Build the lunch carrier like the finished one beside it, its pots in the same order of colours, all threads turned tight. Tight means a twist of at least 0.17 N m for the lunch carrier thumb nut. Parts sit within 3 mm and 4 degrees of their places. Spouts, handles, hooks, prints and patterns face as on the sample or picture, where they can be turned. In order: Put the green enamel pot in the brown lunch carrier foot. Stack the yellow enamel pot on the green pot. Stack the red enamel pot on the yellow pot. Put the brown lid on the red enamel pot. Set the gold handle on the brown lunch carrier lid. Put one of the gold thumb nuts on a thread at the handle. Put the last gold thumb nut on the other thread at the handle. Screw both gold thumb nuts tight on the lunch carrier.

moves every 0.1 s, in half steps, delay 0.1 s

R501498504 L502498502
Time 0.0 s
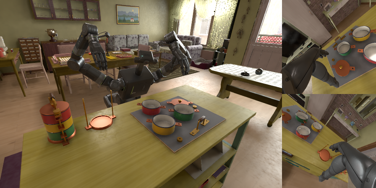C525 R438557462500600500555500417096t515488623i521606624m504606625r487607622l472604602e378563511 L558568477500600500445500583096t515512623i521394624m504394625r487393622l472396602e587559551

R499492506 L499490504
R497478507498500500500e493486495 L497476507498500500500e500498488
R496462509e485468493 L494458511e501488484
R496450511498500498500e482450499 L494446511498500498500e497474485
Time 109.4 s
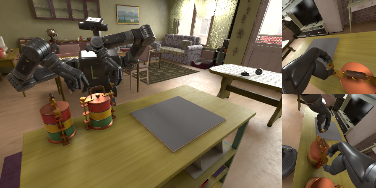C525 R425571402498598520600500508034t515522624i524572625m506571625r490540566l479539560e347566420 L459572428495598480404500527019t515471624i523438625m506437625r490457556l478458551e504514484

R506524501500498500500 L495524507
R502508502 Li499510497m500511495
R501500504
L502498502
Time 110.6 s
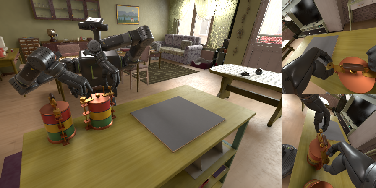C525 R428578402497598521599500512034t515522624i524572625m506571625r490540566l479539560e348570419 L457577429495598482404500527019t515471624i524437626m506437625r490457556l478458551e502516481

R502514502 L502514502
R502510502 L502516502
L502514502
L501510504
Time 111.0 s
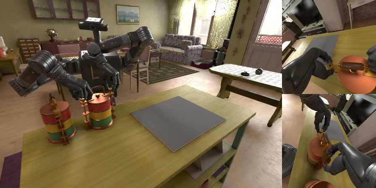C525 R427581402497598521599500512034t515522624i524572625m506571625r490540566l479539560e347572420 L457580429497599484404501527019t515471624i524437626m506437625r490457556l478458551e501517480

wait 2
Lt501483495i499509497m500509496
Lt501481494i499510497m500510496
Rt500502500i500498500m500497500 Lt502478492i498511496m500511495
R501496504500502500500t500508500i500492500m500492500 L500500502500504500500t502477492i498511496m499512495
R501496504500506500500t500503500i500496500m500499500 L500500502500508500500
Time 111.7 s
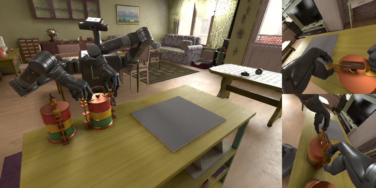C525 R427581402497598521599500512033t515523624i524572625m506571625r490540566l479539560e347572420 L457581429497599484404501527018t515471624i524438625m506437625r490457556l478458551e501517479

R502496502500514500500t500507499i500497500m500497499r500500499l500500499 L502500502500512502500
R500498502500524500500t501513496i499495498m500494497r500500497l500500497 L502500502500516502500
R500498502500558500500t502522493i499490497m500488496 L502500502498512500500
R497498504498594500500t502521493i499490497r500500497l501500497 L502500502498510500500
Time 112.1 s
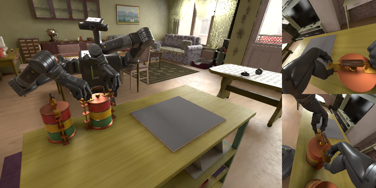C525 R427581402499598521600500502021t515529623i524566625m506566625r490540565l479539559e345572420 L457581429495599484406501534018t516471624i524438625m505438625r490457556l478458551e504518480

R497498506498612500500r500500497 L502498502500528500500
R499496506500614500500t502520493m499490496l501501498 L502500502500552500500e547508523
R501498506502614500500i498490497r500500497l500500498 L504500501500578502500
R501498506500614498500l500500498 L504498501500598502500
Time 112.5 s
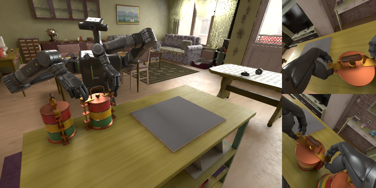C525 R427581402513598516577500436019t515531623i524565625m506565625r490540561l479540556e334570424 L457581429492599485415501552018t516471624i524438625m505438625r490457556l478458551e509519483

R501498504500606498500r500500497l500500498 L504500501500608502500e607554550
R501496504500594500500 L502500500500610502500
R501496504500574500500t503520493r499501498l500501498e556466484 L502498500498606502500t500477492i498512496
R502498502500540500500e530470493 L502498500498592502500
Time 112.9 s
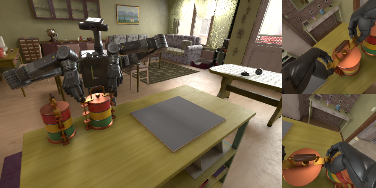C525 R427581403521598503513500401018t515531623i524565625m505564624r491540558l479540553e341564422 L457581429484599495471500596018t516470624i524437625m505438625r490457556l478458551e528529492

R500496502500514500500 L502498500498568502500
Rr500501499l500501499 L500498500500536502500
hold
hold
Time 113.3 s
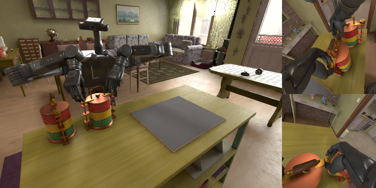C525 R428581403521598499495500400018t515531623i524565625m505564624r490541557l478541552e344560421 L457581429482598502520501598018t516471624i524438625m505438625r490457556l478458551e537538496

Rr500501499 L502498502500500500500
hold
hold
R498496500
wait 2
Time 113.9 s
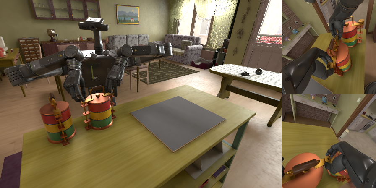C525 R428581403521598499495500400018t515531623i524565625m505564624r490542556l478542551e344560421 L457581429482598503521501598018t516470624i524437625m505438625r490457556l478458551e537539496

R500496500500498500500t502518494i499492498m500492497r500501500 L502498502502496502500t499481494i498511497m500510496
R500496500500494500500t501508498i499497499m500497499 L502498502503494505500t499492498i499504499m500504499
R500496500500486500500t500499500i500501500m500501500r500499500 L501498504503488505500t500501500i500499500m500499500
R500496500500482500500t500499500i500501500m500501500r500499500 L501498504502476502500
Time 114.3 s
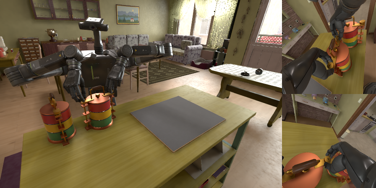C525 R428581403521598500498500400020t515530624i524565625m505564625r490543556l478542551e344560421 L457581429480598503518500598019t515471624i524437626m505437625r490457556l478458551e537539496

R500498502500484500500t500499500i500502500m500502500 L501498506502448500500t500501500i500499500m500499500e476460496
R500498502500486500500t500499500i500502500m500502500 L499498506500420500500t500502500i500498500m500499500
R498498502500462500500t500497500i500504500m500504500e470508511 L497498506500400500500t500504500i500495500m500496500
R498498500500422500500i500502500 L497498506500388500500t500505500i499494499m500493499r500501502l500501501
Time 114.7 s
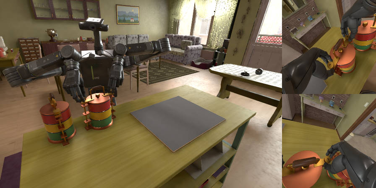C525 R428581403520598503511500401025t516527624i524567625m505567625r490542556l478542551e341561422 L457581429480598495477500597024t515473624i525434626m505434626r490457556l478458551e533532495

R498498498500394500500t500497500r500500502l500499501 L495496503500384498500m501495499r500502506l501502505e390434445
R499500496500388498500t500498500i500501500r500500504l500499503 L493498503500388498500i499498500m501498500r500501505l501503505
R503498496500390498500t500498500m501501500r500499503l500499503 L493498503500390500500r500501503l501501506e387464450
R507498497500390498500r500499506l501499505 L497500504500388500500r500502503e390476455
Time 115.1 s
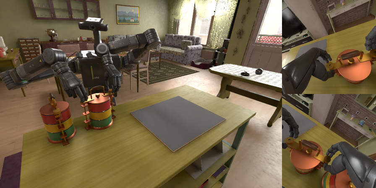C525 R427581402513598516574501432030t515524624i524570625m505570625r490542559l478541553e333566425 L457581429489598482414500551034t515477624i524428625m506429625r490459561l479461555e513519485

R508496500498390498500i500501501m501501501l500500503 L497498504502390500500r500502503e382464476
R506496501498400498500r500499504l500500503 L498498502500402500500r500501503l500500502e390464490
R503498505498420498500r500500502 L496496501498422500500e428494482
R503496505498452500500r500500502l500500502 L497496504500454500500r500499501
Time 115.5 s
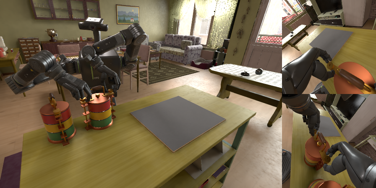C525 R427581402501598521600500498033t515523624i524571626m507571626r490540564l478540557e341570421 L456581429504598479402500481034t515477624i524429625m506429625r490461564l479461559e490513479

R504498503 L502498502r500499501
Rl501499502 L504498503500498500500
R499498504500500500500l501499501
hold
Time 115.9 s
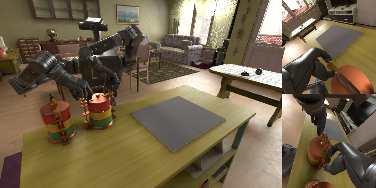C525 R428581402498598521599500512033t515523624i524571626m507571626r490540566l479539559e346570420 L456581429507598480405500467034t515477624i524429625m506429625r490460566l479461559e487514477

hold
hold
hold
R504498503 L502498502
hold
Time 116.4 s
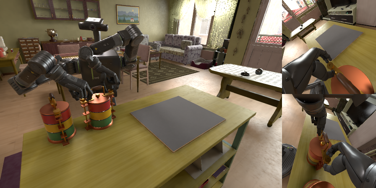C525 R428581402498598521599500512033t515523624i524571626m507571626r490540566l479539560e346570420 L456581429507598480405500468034t515477624i524429625m506429625r490460566l479461559e487514477

hold
hold
R502498502500504500500t500504501i500494500m500494500 L502498502500502500500t500495500i500506500m500505500
R502498502500508500500t500510501 L502498502500506500500t500490500i500511500m500510500
R502498502500512500500t500506500i500493499m500494499 L502498502500514500500t500495499i500503499m500502499e500490508
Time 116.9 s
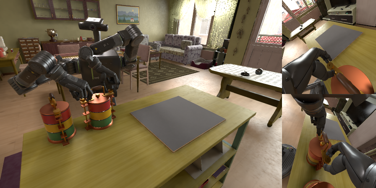C525 R428581402498598521599500510028t515525625i524568626m507568626r490540566l479539560e346570420 L456581429507598480405500469028t515475624i524432626m506432625r490460566l479461559e487514477

R499498504500524502500i500494500m500494500 L502498502500524500500t499500500i500501500m500501500e501480518
R497498504500558502500t501509497i499495498m499496498r500500499l500500499 L504498503500558500500t500494499i499504499m500504499
R497498506500594500500t502519494i498492497m499492496r500500497l500500497 L505498505500594502500t501485496i499510498m500509497r500500498l500500498
R497498506498610500500t503525491i498489496m499489495 L505496505500610502500t501483495m500509497r500500497l501500497
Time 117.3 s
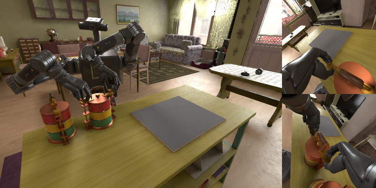C525 R428581402503598521598501481020t515529624i524564626m506564625r490540565l479539559e342570421 L457581429501598480400500498021t515472624i523436625m506435625r490460566l479461559e489511481

R499496506498610500500t503523492r500500497l501501497 L506498503500610500500t501481494i499509497m499509496
R499498506500610500500i498488496r500500497l501501498 L506498501498608500500t501479493i498510497m499510496r500500497l501499497
R499498506500612500500l501501498 L506496501500612502500t501478493i498511497m499511496r500500497e617546546
R501496506500610500500r500500497l500500498e548474481 L506496501500610502500t501478492l500500498
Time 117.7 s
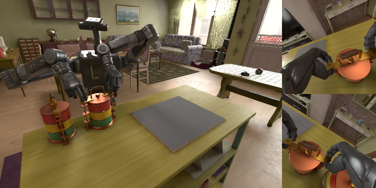C525 R428582402517598512556500417018t515530624i524564625m506564625r491540561l479540555e333566425 L457582429486598485428500570019t516470624i524437625m506436625r490460562l479460556e511514489

R501496506500608498500 L506498499500606500500t500479492i498512496r500500497l500500498
R501496506500598498500r499500497l500500498e575462479 L504498499498602500500l500500498e583572534
R501496504500564500500e551458489 L504496499498592502500
R501496504500528502500 L504496499500574502500r499499498l500499498
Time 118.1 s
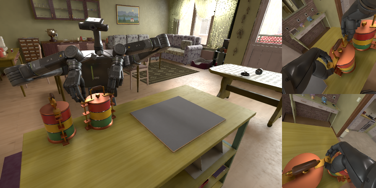C525 R428581403521598497488500401018t515530624i524564625m506564625r490540558l479540553e344560421 L457582429480598499495500600018t517470624i524437625m505436625r491460559l479460553e531526497

Rr500501499l500501499 L502496498500542502500
hold
Lt499479493r500498499l500499499
Rr500501499l500501499
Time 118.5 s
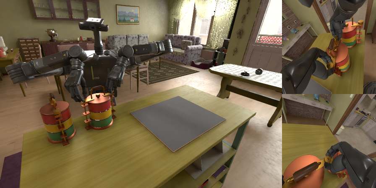C525 R428581403520598496482500402018t515530624i524564625m506564625r490541557l478541552e347557420 L457581429480598504522501598018t516470624i524437625m505436625r490459557l478459552e536534498

Lt498486496i499508498m501507498
Lr500499499
Rr500502499 Lm501507497
R498496502
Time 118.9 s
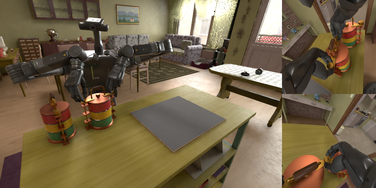C525 R428581403520598496483500402018t515530624i524564625m506564625r490542556l478542551e347557420 L457581429480598504521500598019t515471624i524437625m506436625r490457556l478458551e536534498

hold
hold
R498496502500498500500t502516495i499491498m500493497e493486505 L502498502500498500500t500489497i499505498m500505498
R498496502500494500500t501505499i500498499m500498499e486480508 L502498502500494500500t500497499i500501499m500502499
R500496502500488500500t500499500i500501500m500501500e480482508 L504498503500486500500t500501500i500499500m500499500
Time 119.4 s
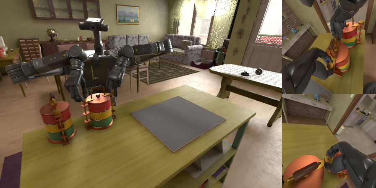C525 R428581403520598497483500401019t515530624i524564625m506563625r490543556l478542551e347556421 L457581429479598504521500598019t515471624i524437625m507436625r490457556l478458551e536534498

R500496502500480500500t500499500i500501500m500501500 L504498503500476500500t500502500i500499500m500499500
R500496500500472500500t500499500i499502500m500502500 L501498504500450500500t500502500i500498500m500498500
R500496500500464498500t499498500i500502500m500502500 L499498506502424500500t500502500i499498500m500498500e452442487
R500498500500446498500t499495500i500505500m500506500r500499502l500499501 L497496506502406498500t500505500i499494500m500495500r500501502l500501501
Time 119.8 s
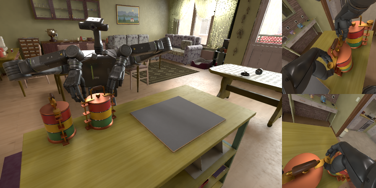C525 R428581403520598499496500400023t515527624i524566625m506565625r490543556l478542551e343554422 L458582429479598500501500600024t515473624i524435626m507434625r490457556l478458551e534530498

R498500500500418500500t500495500i500504500m500505500r500498504l501498503 L495496505500394498500t500504500i499493500r500502504l500502504
R498498498500398500500t500497500r500496505l501498506 L495498505500390500500i500496500r500502507l501503504e393436453
R499498496500392498500r500498506l500499504 L495500503500390500500l501501505
R502496498500392498500m501500500r500500504 L495498503500392500500i500501500e385464452
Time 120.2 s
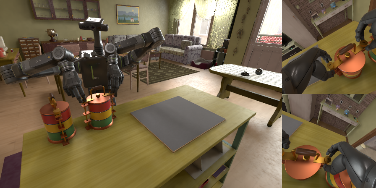C525 R428581403517598510547501412033t515523624i524570625m506571625r490541559l479540554e333560425 L457581429484598487436500576034t515477624i523428626m507429625r490459560l478460554e517516492

R504498499500392498500r500501503l500500502 L495500503500392498500r500500502l500500503
R506496499498392498500r500500502 L497498504500392500500r500500502
R506498501498402498500r500500502 L497498504502402500500m499500500r500500502l500500502e416504462
R506498503498414500500r500500502l500500501 L498498502502416500500r500500502
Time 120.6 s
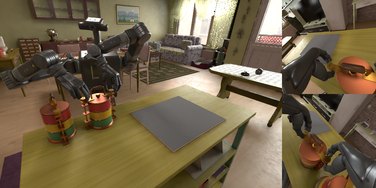C525 R427581402506598520595500469033t515522624i524571625m507571625r490540564l478540557e336566424 L457581429498598479401500510034t515478624i523429626m507429625r490460564l478461558e495512482

R504496503498442500500l500500501 L498498502500446500500e467520471
L499498504500476500500
R501498504500494500500l501499501
hold
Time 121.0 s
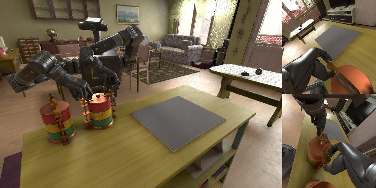C525 R428581402498598521599499511033t515522624i524571625m507571625r490540566l478540559e345568420 L457581429507598481405500469034t515478624i523429626m506429625r490460566l478461559e487514477

hold
hold
hold
R504500501
hold
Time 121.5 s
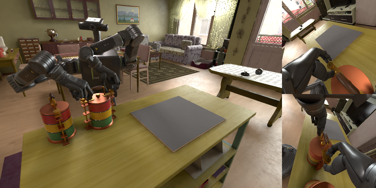C525 R428581402498598521599499511033t515522624i524571625m507571625r490540566l479539559e345568420 L457581429507598481405500469034t515478624i523429626m506429625r490460566l478460559e487514477

hold
L502498502
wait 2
R500496502500504502500t500504500i500496500m500496500 L502498502500502500500t500497500i500504500m500504500
R500496502500506502500t500510500i500495500m500491500 L504498503500506500500t500491500i500506500m500510500e492488509
R499496504498512500500t500505500i500495500m500495500 L504498503498512500500t500490500i500506500m500505500e493480517
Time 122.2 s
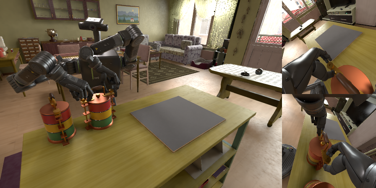C525 R428581402498598521599500510032t515523624i524570625m507570625r490540566l479539559e345568420 L457581429506598481405500469032t515477624i523430626m506430625r490460566l478460559e487514477

R499498504498524500500t500505500i500495500m500495500 L501498504498524500500t500497500i500506500m500506500
R497498504500560500500t501500500i500499500m500499500 L503498505500558500500t500498499i500502499m500503498
R497498504500594500500t502509498i499496499m499494498r500500499l500500499 L505498505500594500500t501489497i499505498m500508497r500500498l501500499
R497498506500608500500t502518494i499492497m499490496r500500497l500500498 L503498505500610502500t501483495i499507497m500509496r500500497l501500497
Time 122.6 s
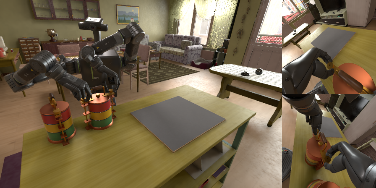C525 R428581402502598521599500489022t514528625i524566626m507565626r490540566l479539559e340567422 L457581429502598480401500490022t515472624i524436626m506435626r490460566l478460559e490511481

R497498507500608500500t503524491i498488496m499488494l501500497 L504498503500610502500t501481494i499508498m500510496
R499498506500608500500r500500497 L504498501500608500500t500480493i499510497m500511496r500500497l501500497
R499498506500608500500i498487496m500488495r500500497l501501497 L504496501500606500500t500480493r500500497e610544543
R501496506500608500500 L502496500500606500500t499486496i499506498m500509497l500500498
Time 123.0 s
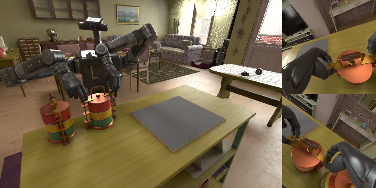C525 R427582402515598514564501423018t515531624i523565625m506563625r491540563l479539557e332563426 L457582429487598484422500563019t516470624i524437625m506436625r490460563l479460556e511514489

R501496506500606500500m500489496r499500497l500500498 L502498500500606502500r500500497l500500498e598564543
R503496507500600500500t503523492r499500497l500500498e577458478 L502498500498602502500t501484495i498508498m500511496l500500498
R501496504500574500500e565454488 L502498500498592502500t501486495i499506498m500509496r500499497l500499498
R502496502500544502500i499489497r500501497l500501498e539456497 L500498500498576500500t501483495i499508498m499510496l500499498
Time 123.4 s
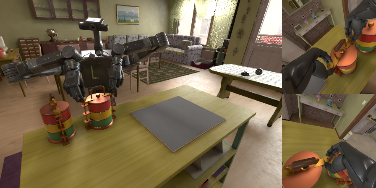C525 R428581403521598499496500400019t514530624i523564625m507563625r490540560l479540554e342556422 L457582429480598498485499599019t515470624i524437625m506436626r491460559l479460554e531526497

R500496502500520502500 L500496500500546500500t501481493i499509497m499511495
Lt501479493i498510497m499512495r499499499l500499499
Rr500501499l500501499 Lt500486496i499506498m500509497r499499499l500499499
hold
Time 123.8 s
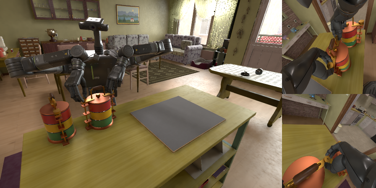C525 R428581403520598495476500403018t514530624i524564625m507563625r490541557l479540552e347550422 L457582429480598505521500598019t516470624i524437625m506436625r490459557l479459552e536533498

Lr500499499
Rr500502499
hold
L498496502
hold
L497496504
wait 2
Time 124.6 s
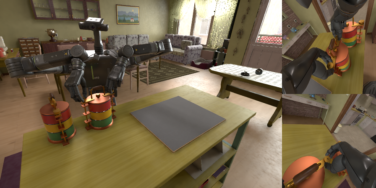C525 R428581403520598495476500403018t514530624i524564625m507563625r490543556l478541551e347550422 L457581429480598505521500598019t515471624i524437625m506436626r490458556l478458551e536533498

Rt505524492i497488496
Rt502512497i499494498m500495498 L500496502t500492498i499503499m500504498
R500498502500496500500t499500500i501500500m500499500e495492503 L500496502500496500500t501500500i500501500m500501500
R502498502500490500500t500499500i501501500m500501500e490480508 L502496502500490500500t500501500i500499500m500499500
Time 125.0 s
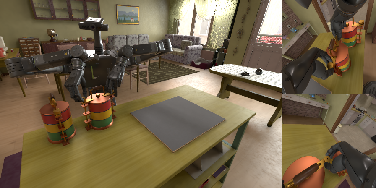C525 R428581403520598495476500403019t514530624i524564625m507563625r490543556l478541551e347550422 L457581429480598505521500598020t515471624i524437625m506436626r490458556l478458551e536533498

R502498502500484500500t500499500i500502500m500501500e480486508 L502496502500484500500t500501500i500498500m500498500
R502498500500472500500t500499500i500502500m500502500 L501498504500466500500t500502500i500497500m500498500
R500498500500458500500t500498500i500503500m500502500 L501500506500436500500t500502500i500497500m500497500
R500498500500446500500t500494500i500504500m500506500r500498504l500500502 L499498506500414500500t500504500i500495500m500495500r500500503l500501503
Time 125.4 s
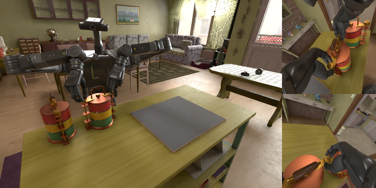C525 R428581403520598497487500401023t514528624i525567625m507566625r490543556l478541551e344548423 L457581429479598502507500600024t515473624i524434625m506434626r490458556l478458551e535531498

R498498500500424500500t501495500i499503500m500506500r500499503l500499503 L497498506500400500500i500495500r500501504e418428468
R498498498500406500500t501497500i499502500m500504500r500498507l501498506 L495498503500394498500i500497500r500502507l501502506
R499498496500396498500m500501500r500500504 L495498503500394498500
R501500496500394498500r500500504l500500503 L495500503500394498500t500501500r500500504l500500503e387456452
